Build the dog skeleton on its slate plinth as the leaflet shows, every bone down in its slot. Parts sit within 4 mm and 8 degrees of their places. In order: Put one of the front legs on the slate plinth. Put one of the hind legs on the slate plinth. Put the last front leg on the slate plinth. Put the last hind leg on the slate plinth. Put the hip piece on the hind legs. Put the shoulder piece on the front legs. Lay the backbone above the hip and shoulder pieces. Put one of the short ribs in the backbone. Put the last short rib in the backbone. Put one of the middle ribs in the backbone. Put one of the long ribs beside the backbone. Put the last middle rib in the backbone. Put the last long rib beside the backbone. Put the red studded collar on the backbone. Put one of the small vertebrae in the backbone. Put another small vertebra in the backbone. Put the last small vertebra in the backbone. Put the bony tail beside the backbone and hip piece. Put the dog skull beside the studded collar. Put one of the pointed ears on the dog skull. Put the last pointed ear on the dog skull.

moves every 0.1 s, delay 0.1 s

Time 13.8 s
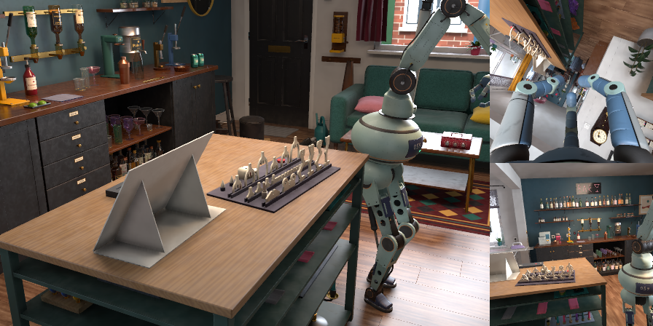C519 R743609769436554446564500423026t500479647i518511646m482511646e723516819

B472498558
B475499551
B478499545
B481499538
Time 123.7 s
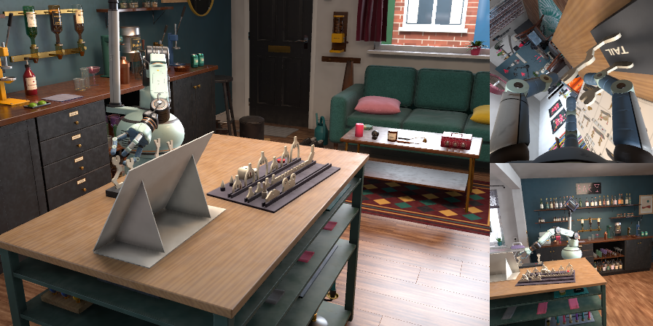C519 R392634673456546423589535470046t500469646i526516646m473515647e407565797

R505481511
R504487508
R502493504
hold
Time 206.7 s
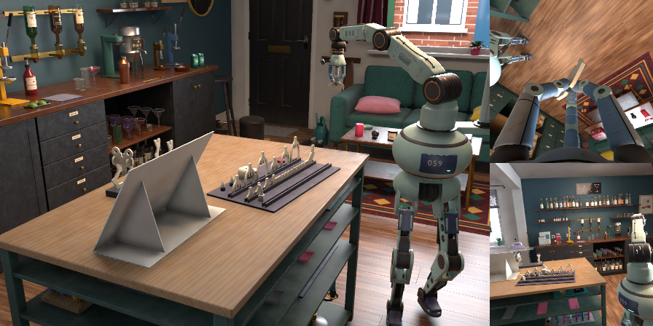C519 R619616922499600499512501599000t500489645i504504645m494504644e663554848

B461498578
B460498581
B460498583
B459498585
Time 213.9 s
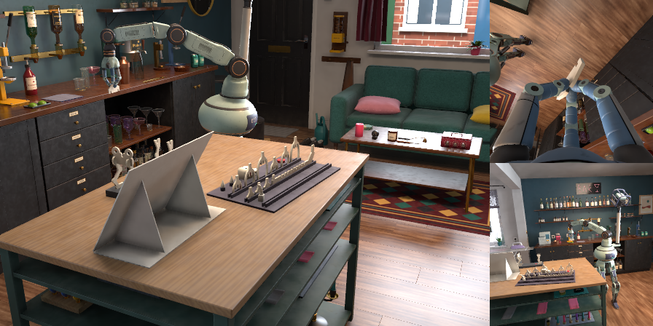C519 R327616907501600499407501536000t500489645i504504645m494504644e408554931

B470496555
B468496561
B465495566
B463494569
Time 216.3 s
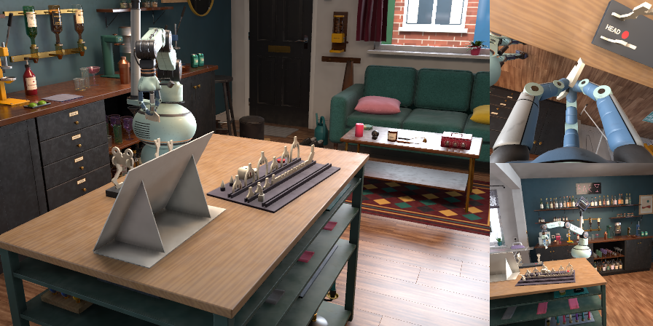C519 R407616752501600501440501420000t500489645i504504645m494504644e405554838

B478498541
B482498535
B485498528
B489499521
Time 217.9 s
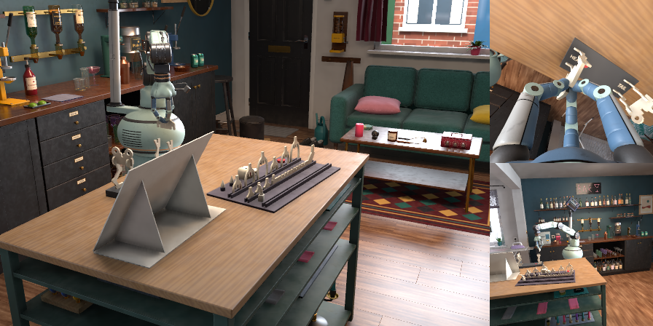C519 R424616724501600501455502411000t500489645i504504645m494504644e407554809

hold
hold
hold
hold
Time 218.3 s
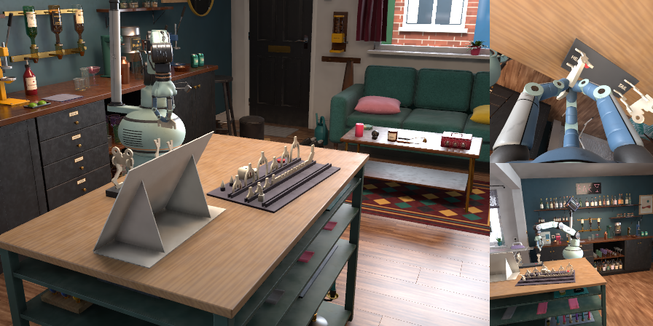C519 R424616724501600501455501411000t500489645i504504645m494504644e407554809

R498502496
R495505492
R493510488499501500500
R493512488
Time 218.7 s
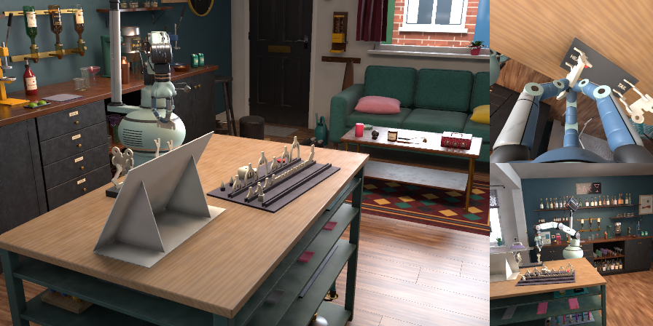C519 R422617722501600501455501411000t500489645i504504645m494504644e406558806

R495512491
R497510495
R499505498499500500500
hold
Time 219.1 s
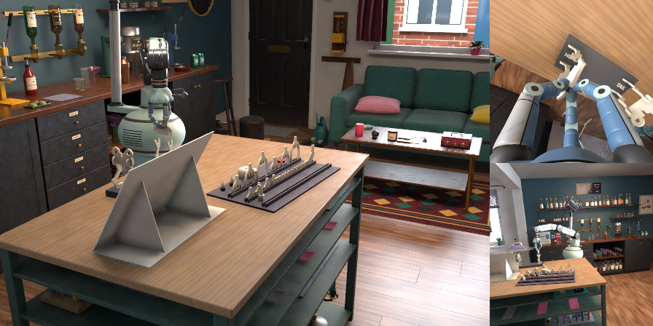C519 R421622719501600500454501411000t500489645i504504645m494504644e405562804

hold
hold
hold
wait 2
R500503500500499500500
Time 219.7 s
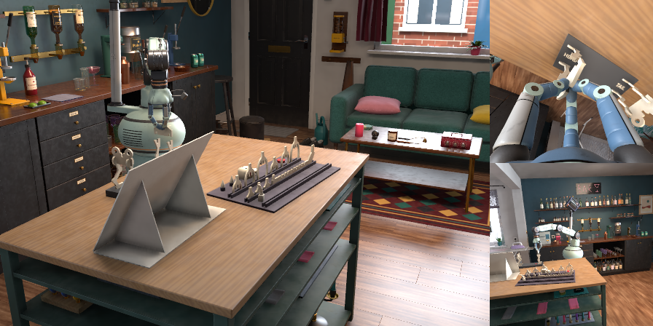C519 R421622719501600499454500411000t500489645i504504645m494504644e405562805

R499506499500498499500
R499509499499498499500
R499510499
R500508500500499500500
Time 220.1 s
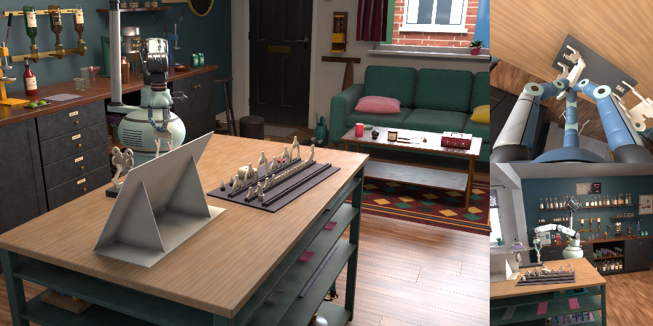C519 R420625718502600499456500410000t500489645i504504645m494504644e405561805

R500507500
R500509500
R500511500
R500512500
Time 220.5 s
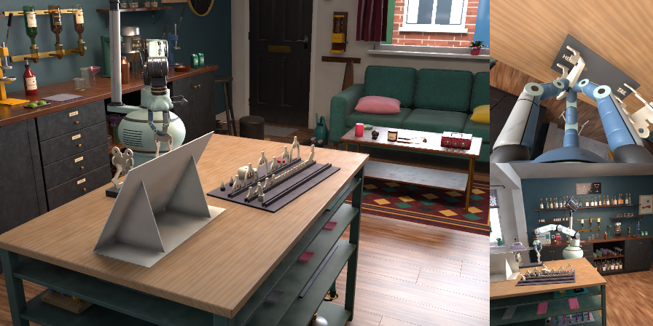C519 R420629718502600499457500410000t500489645i504504645m494504644e405562804

R500511500
R500509500
R500505500
hold
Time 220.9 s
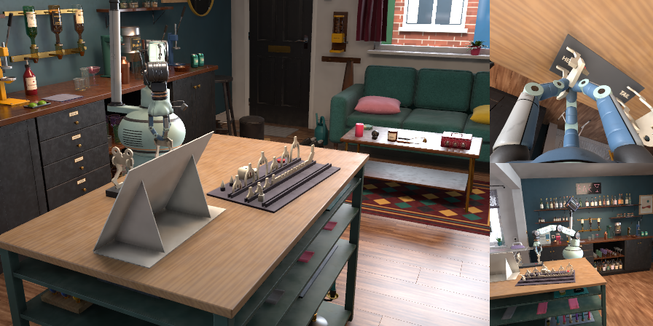C519 R420633718502600499457500410000t500489645i504504645m494504644e405563804

R500500500
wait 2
Rt500512493i485490489m515491490
Rt500501500i499500500m501500500
Rt500498500i502501500m498501500
Rt500496500i503502500m497502500
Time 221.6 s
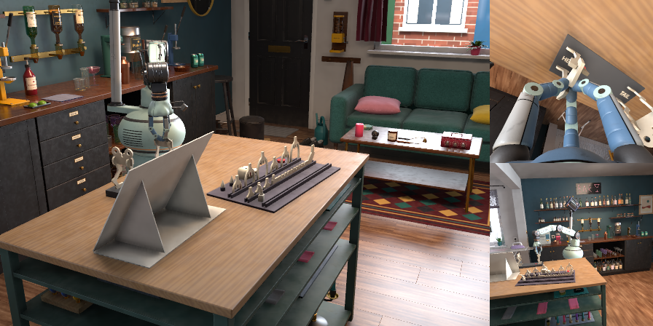C519 R420633718502600499457500410003t500487646i505505646m493505645e405562804

Rt500491500i511505500m492504500
Rt500490500i511505500m492504501
Rt500494500m492504501
Rt500499500i505502501
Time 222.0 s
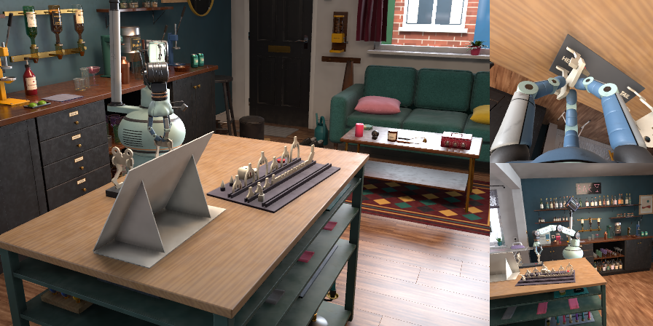C519 R420633718502600499457500410021t500478646i514509646m486508646e405562804

Ri503501501
Rt500502501
hold
hold
R500498500m499500501
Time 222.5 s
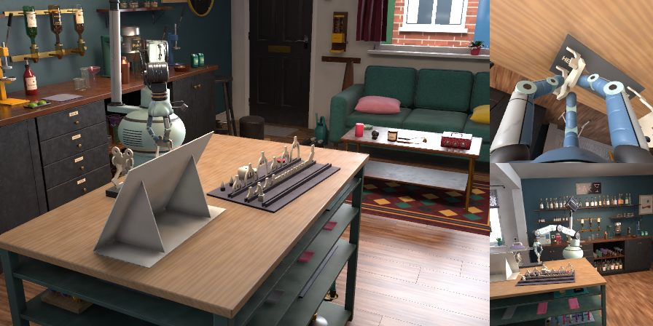C519 R420633718502600499457500410025t500479647i518511647m483510646e405562804

R500494500
R501488501
R502482503
R505481510501501501500
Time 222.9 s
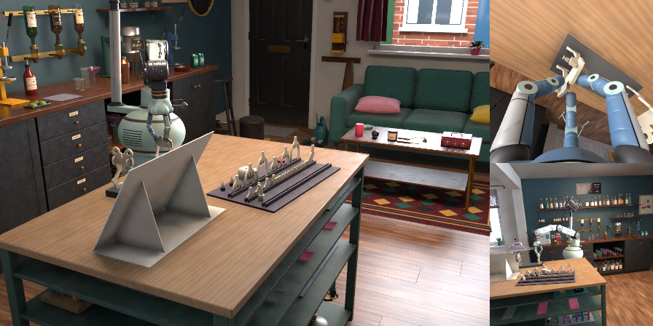C519 R420631718502600499457500410026t500479647i518511647m481510647e405562804

R510484520503501502500
R517489531505501503500
R522494540507502503500
R524497545508503504500
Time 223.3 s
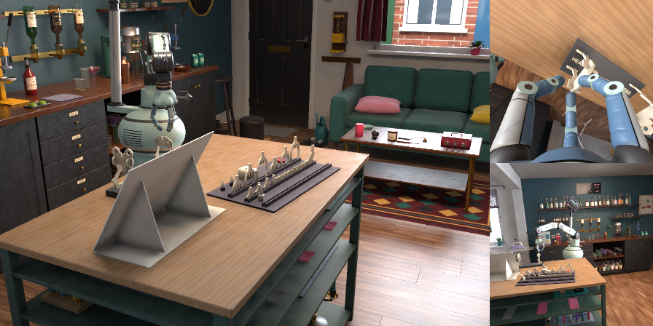C519 R426624729499600504456503410026t500479647i518511647m481510647e410550812

R526498547508503504500
R526499547508502504500
R525499547508502504500
R525499547508503504500
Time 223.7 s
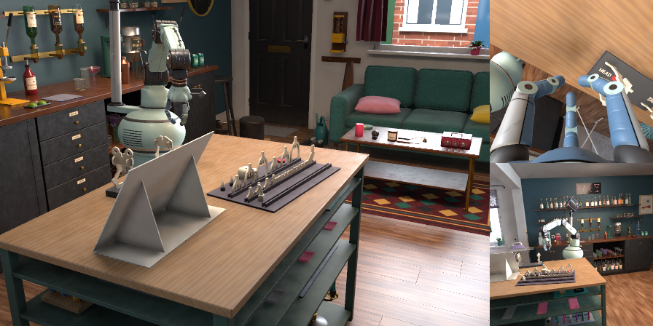C519 R437623749493599515452510413026t500479647i518511647m481510647e417540821

R526499546507503504500
R528499545506502504500
R530499545504501505500
R532499544503501505500
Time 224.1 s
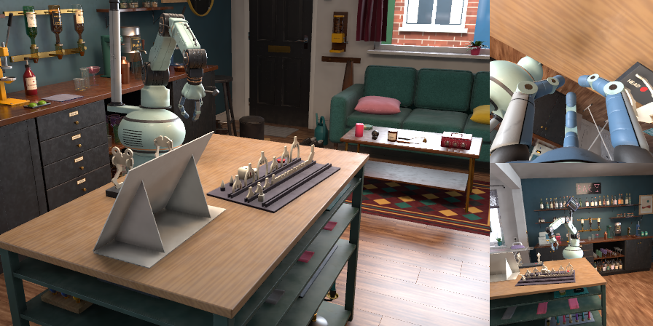C519 R449623770488596524448515416026t500479647i518511647m481510647e424534831

R533499542502500504500
R534500542501500504500
R534500541500500505500
R535500540499500505500
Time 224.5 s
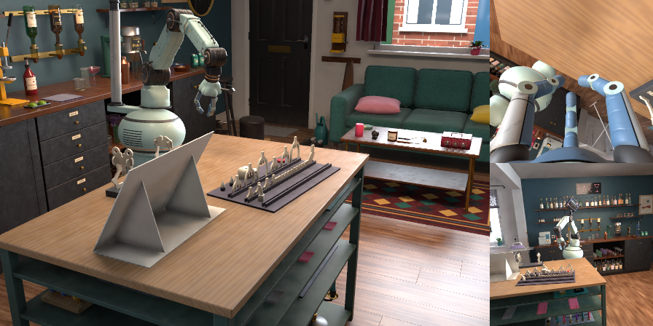C519 R463623788481595526447512416026t500479647i518511647m481510647e432531841

R537501540499500504500
R539501538498501502500
R540502535497500501500
R541503533497500501500
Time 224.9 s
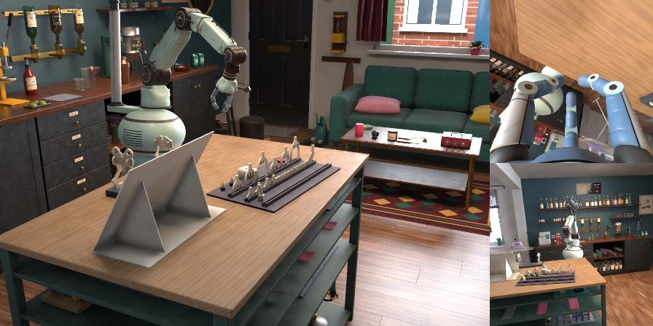C519 R477623803476594523446507416026t500479647i518511647m481510647e438531848

R542504532496500501500
R544503532496500500500
R543503532496500499500
R544504531496500498500
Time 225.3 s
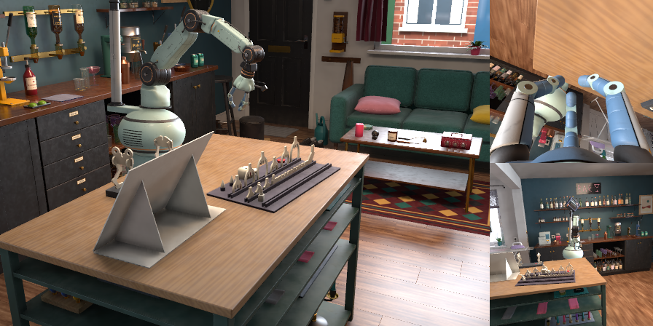C519 R498624819475595517446501416026t500479647i518511647m481510647e449535857

R545504529496500497500
R546504527496500495500
R547504525496501493500
R547504524496501492500
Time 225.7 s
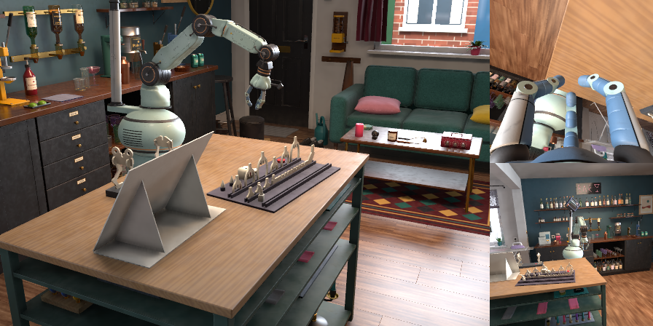C519 R515626830478597512446498416026t500479647i518511647m481510647e456540862

R548504524496501492500
R550504524496501492500
R549504523496501492500
R546504522496501492500
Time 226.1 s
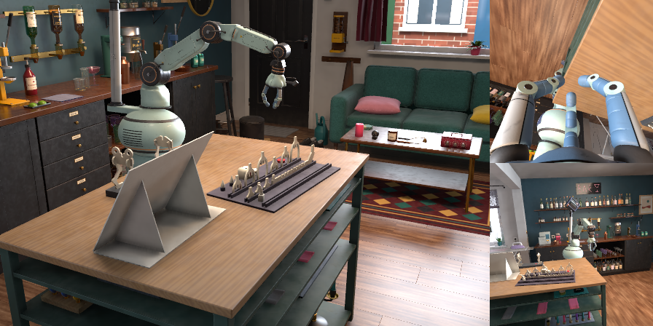C519 R537627840489599506445499417026t500479647i518511647m481510647e464548867

R542504520496501493500
R533503516497501494500
R521502510498500496500
R511501505
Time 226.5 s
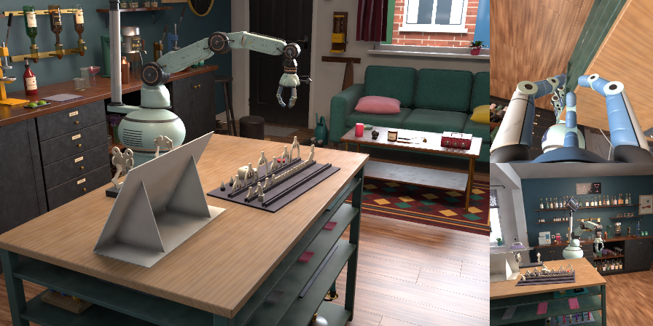C519 R556629849499600500444499417026t500479647i518511647m481510647e473562872

R504500502500500499500
R501500500
hold
hold
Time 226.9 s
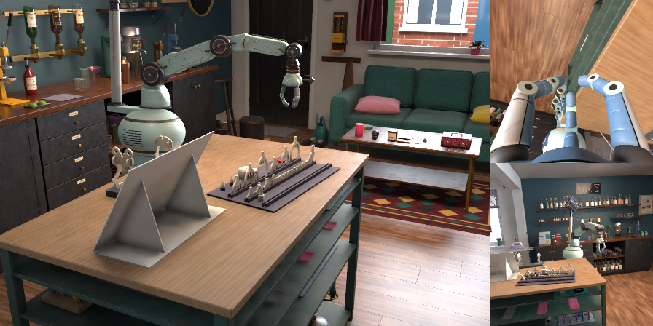C519 R558629850500600500444500417026t500479647i518511647m481510647e474563872

B505500500
B517498499
B530497497
B536496497
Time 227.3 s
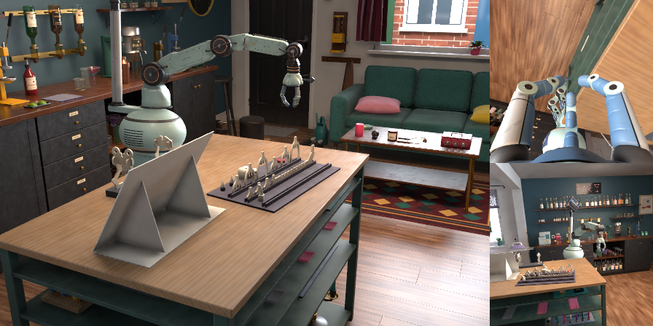C519 R559628853500600500443500418026t500479647i518511647m481510647e475563874

B531497498
B516498498
B504499496
B502500491
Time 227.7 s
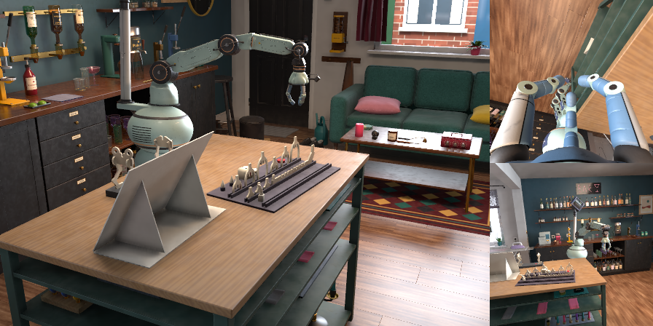C519 R566629861500600499443499418026t500479647i518511647m481510647e482563884

B506501484
B511500477
B515500470
B518500464
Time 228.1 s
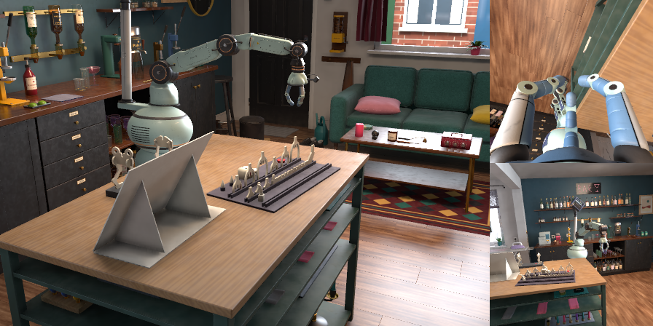C519 R564629854500600500438500422026t500479647i518511647m481510647e482563882

B521500458
B523499451
B526499446
B529499441
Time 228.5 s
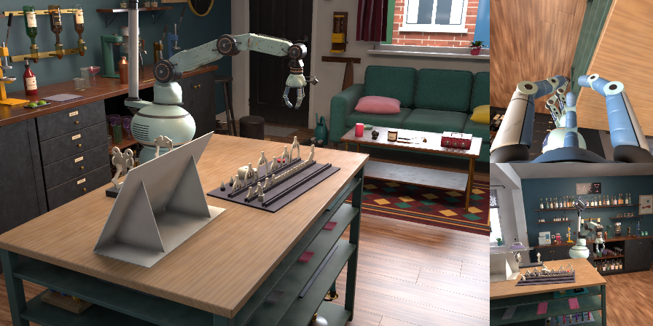C519 R560629841500600500429500430026t500479647i518511647m481510647e482563880

B531499435
B533499432
B535499427
B537498423
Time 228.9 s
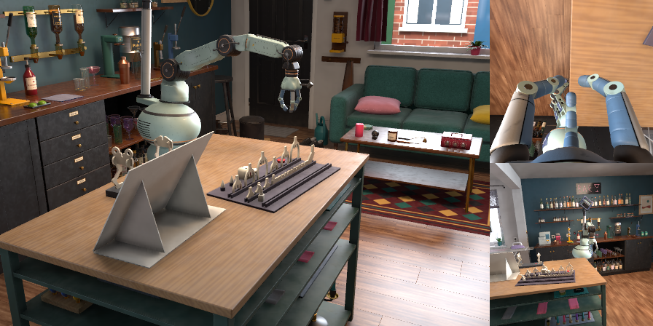C519 R550629820500600500415500448026t500479647i518511647m481510647e483563874

B538498420
B539498419
B539498418
B540497417
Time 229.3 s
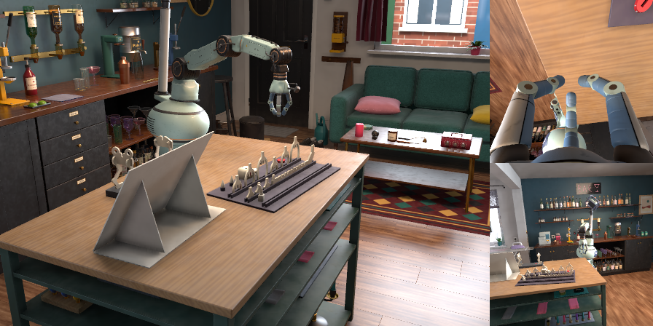C519 R537629802500600500406500467026t500479647i518511647m481510647e482563870

B541497415
B540498416
B540498416
B540498417
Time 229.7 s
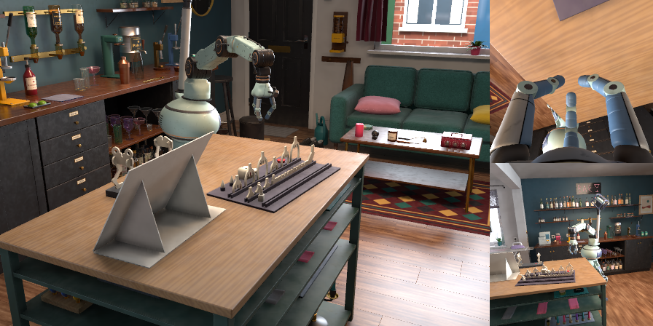C519 R513629783500600500400500495026t500479647i518511647m481510647e480563863

B540498418
B538498420
B537498422
B535498427
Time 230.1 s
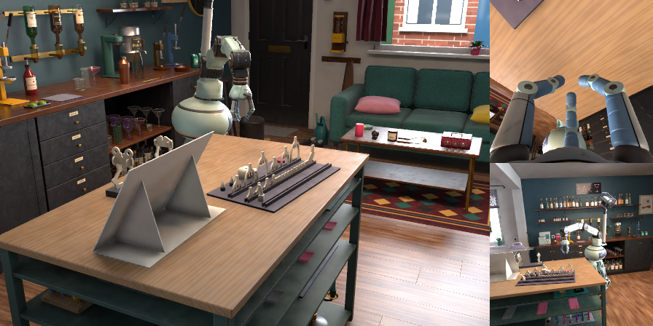C519 R492629774500600500401500517026t500479647i518511647m481510647e477563859

B533499432
B531499436
B529499440
B527499444
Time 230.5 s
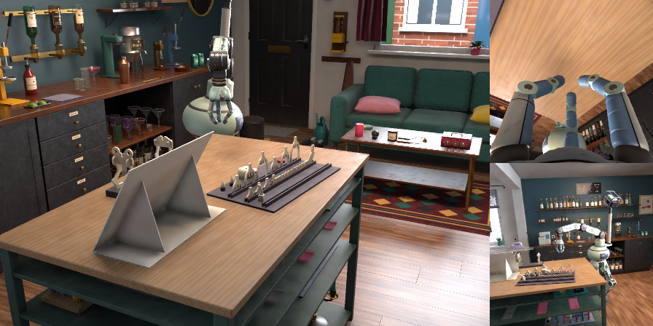C519 R469629769500600500408500538026t500479647i518511647m481510647e473563855

B524499450
B520500457
B518500462
B515500468
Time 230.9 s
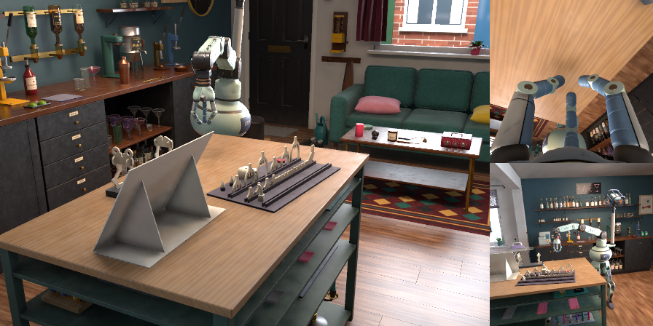C519 R456629768500600500413500549026t500479647i518511647m481510647e471563854

B512500475
B508500483
B505500490
B503500496
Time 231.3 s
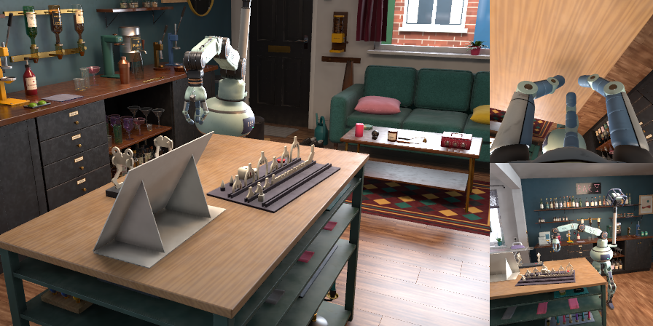C519 R448629769500600500417500555026t500479647i518511647m481510647e469563853

B508500499
B519500500
B533500500
R504501498 B545501500
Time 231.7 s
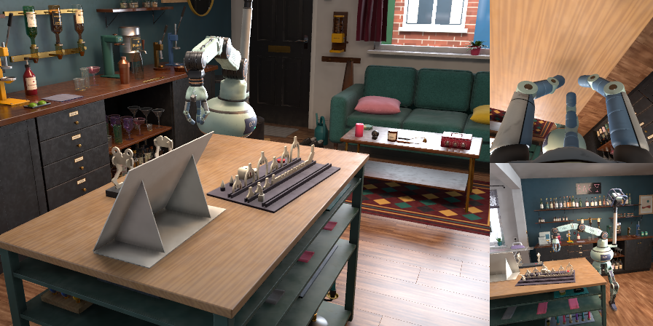C519 R452629767500600500417500556026t500479647i518511647m481510647e472563852

B554501500
B560501499
B563500499
B562500499
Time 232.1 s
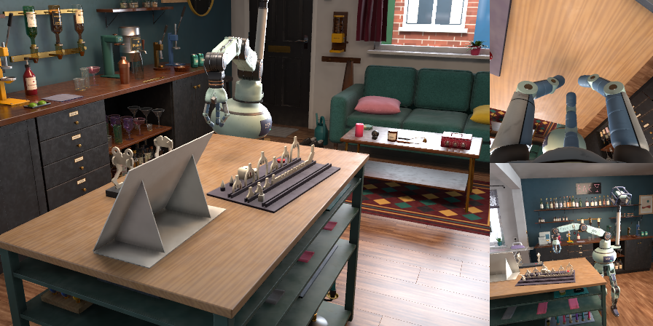C519 R474629757500600500417500556026t500479647i518511647m481510647e492563842

B560500500
B554501500
B546501500
B535500499
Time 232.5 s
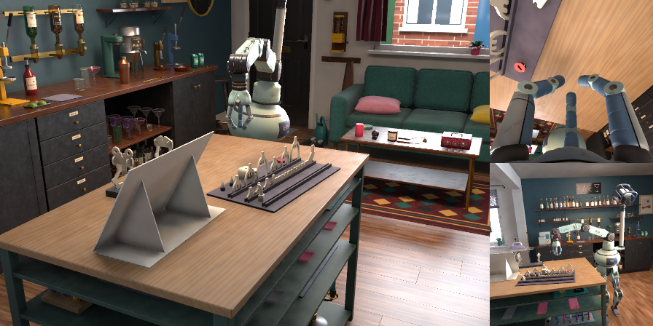C519 R499629745499600500417499556026t500479647i518511647m481510647e519563829

B523500499
B509500500
hold
hold
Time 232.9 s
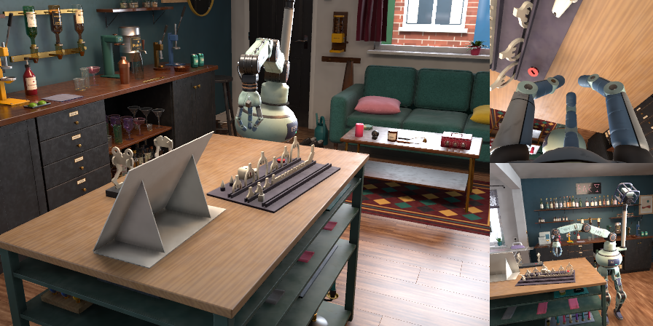C519 R504629742500600500417500556026t500479647i518511647m481510647e525563826

hold
hold
hold
hold
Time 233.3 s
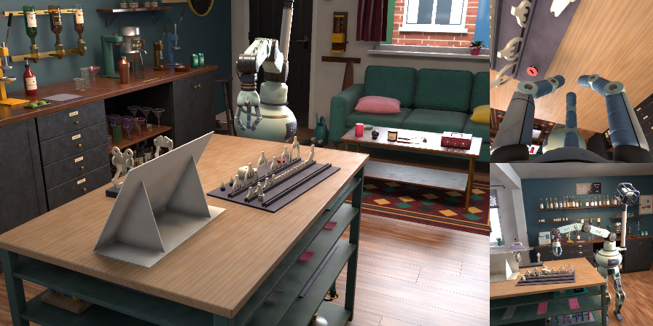C519 R503629742500600500417500556026t500479647i518511647m481510647e524563826

hold
B503500500
B511498500
B525496500
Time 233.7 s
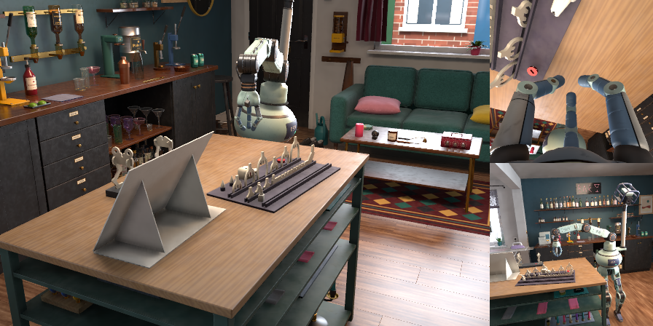C519 R504629742500600500417500556026t500479647i518511647m481510647e526563825

B539495499
B550494499
B557492499
B561491499
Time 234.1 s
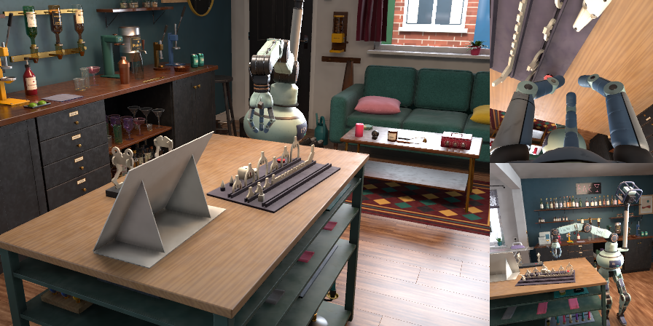C519 R521629730500600500417500556026t500479647i518511647m481510647e542563814

B561492499
B558493499
B550493499
B540494500
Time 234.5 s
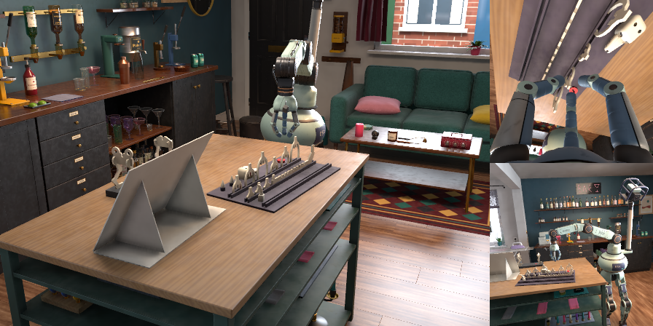C519 R542629716499600500417499556026t500479647i518511647m481510647e563563800

B528496500
B514498500
hold
hold
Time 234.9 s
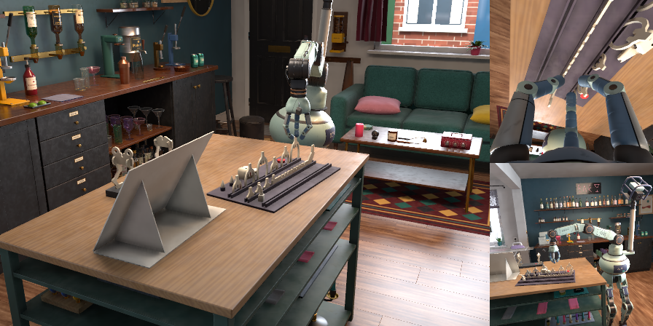C519 R549629711499600500417499556026t500479647i518511647m481510647e570563795

hold
hold
hold
hold
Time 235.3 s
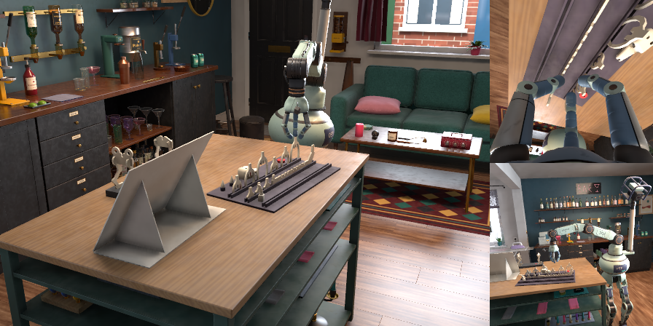C519 R548629712500600500417500556026t500479647i518511647m481510647e569563796

hold
R500505500
R500510500
R500519500
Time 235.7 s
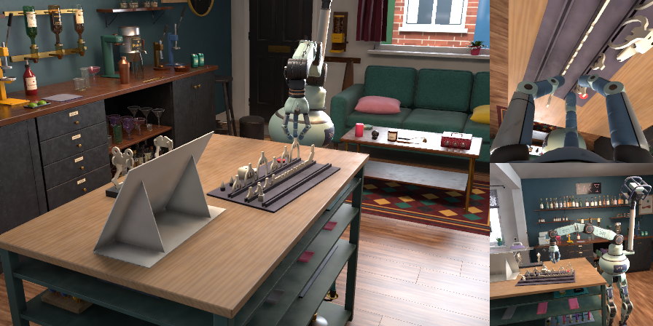C519 R548630712500600500417500556026t500479647i518511647m481510647e569563796

R499528501499501500500
R499535500
R499537500
R500535500499500499500
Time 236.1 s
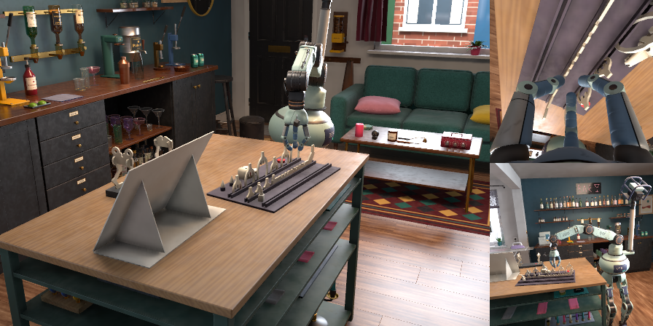C519 R547645712500600499418500557026t500479647i518511647m481510647e569566794

R500528501
R499518500
R500511500
R500505500
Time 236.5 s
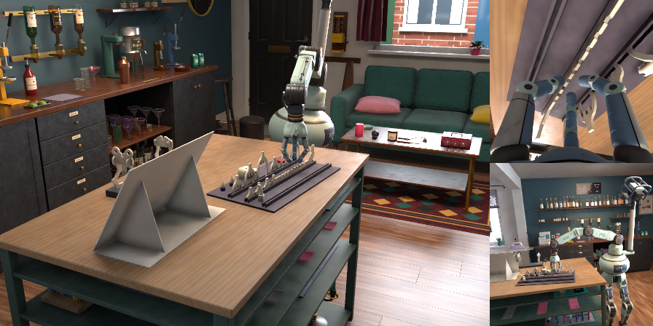C519 R547654712501600499418501557026t500479647i518511647m481510647e569569794

hold
R500500500
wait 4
R499504500
R498508499
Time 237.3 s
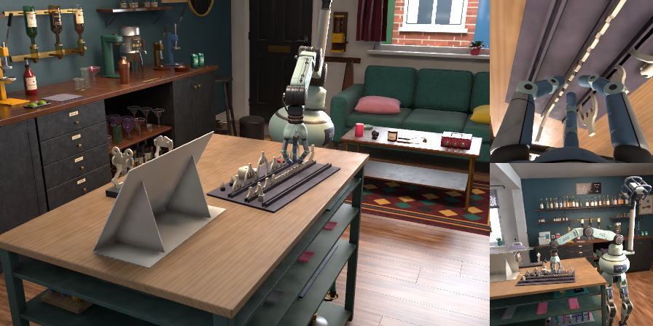C519 R547654712501600498418501557026t500479647i518511647m481510647e569569794

R498513499
R498516500
R499513500
R500507500
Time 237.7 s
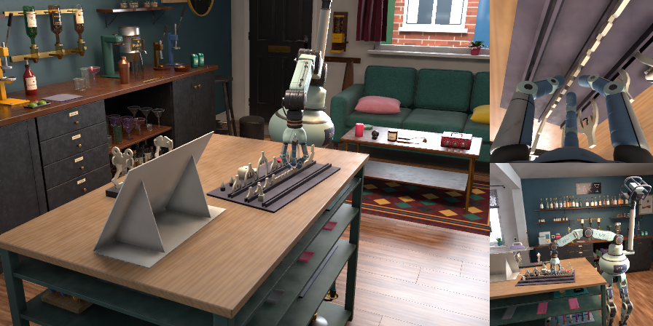C519 R547660712501600499418501557026t500479647i518511647m481510647e568573792

R500504500
R500502500
R500500500
hold
